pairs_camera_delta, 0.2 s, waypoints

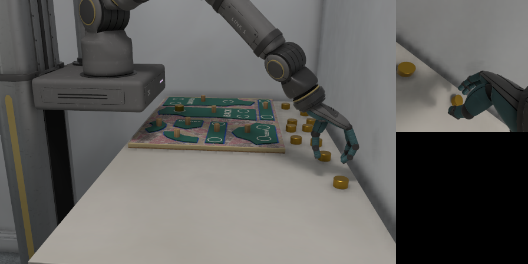R 275 47 847, -1 95 31, 96 10 -28, 39, tips 13 14 105, 18 65 105, 3 65 105. Base. Camera 365, 0 -95 -31

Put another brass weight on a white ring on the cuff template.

position x=+15 y=+26 z=-22 rotation rx=-0.3 ry=-0.1 rz=-0.7 grip=+1 thumb thumb_x=-1 thumb_y=+0 thumb_z=+0 index index_x=+0 index_y=+0 index_z=+0 middle middle_x=+0 middle_y=+0 middle_z=+0 | base forward=+0 left=+1 turn_left=+0.0
